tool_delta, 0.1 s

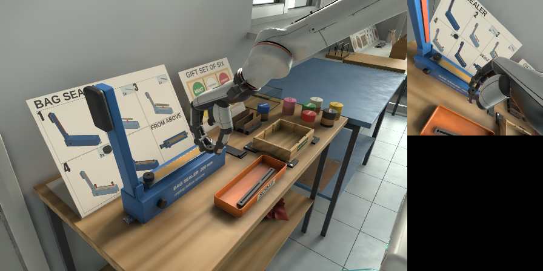R 27 397 659, 0 100 -1, -78 1 63, 18, tips 20 43 177, 34 82 179, 8 82 177, -14 59 80, -31 59 73. Camera 1222, 1 49 87, 100 -2 0

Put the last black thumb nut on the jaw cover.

R457531500499499500485t502517495i498490497m500494497r500502499l500501499
